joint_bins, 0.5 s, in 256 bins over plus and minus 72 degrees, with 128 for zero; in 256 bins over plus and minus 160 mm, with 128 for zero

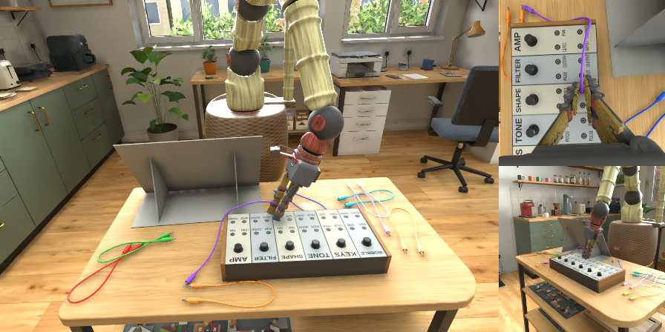R joints -18 31 31 87 -33 44 -45, 585 73 88, 0 -40 -92, -100 0 0, 10. Torso joints 246. Base. Camera 1210 -8 576, -88 1 -48, 3 100 -4

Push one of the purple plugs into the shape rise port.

128 128 128 128 128 128 128 14 128 128 128 128
